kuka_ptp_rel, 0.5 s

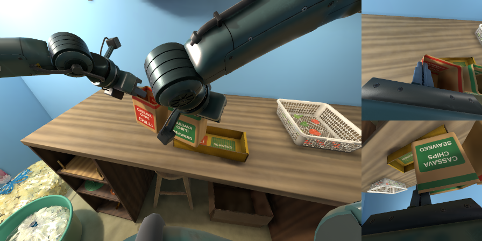R joints 142 17 -115 124 96 -92 -47, 397 -132 208, 55 -46 -69, 64 77 0, 2. L joints 120 37 -108 106 -92 44 35, 539 43 210, 55 -47 -69, -65 -76 0, 2. Torso joints 313. Base. Head -10 38. Camera 114 -15 414, 78 -14 -61, -18 -98 0

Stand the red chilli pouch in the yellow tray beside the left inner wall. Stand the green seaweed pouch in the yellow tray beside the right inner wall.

R: PTP_REL {A1 -0.03, A2 -0.03, A3 -0.01, A4 -0.05, A5 -0.01, A6 0.01, A7 -0.02}
R: GRIP(0.0)
L: PTP_REL {A1 -0.03, A2 0.01, A3 0.00, A4 -0.04, A5 0.02, A6 -0.02, A7 -0.05}
L: GRIP(0.0)
SET_base({forward -33.0, left -86.7, turn_left 5.88})
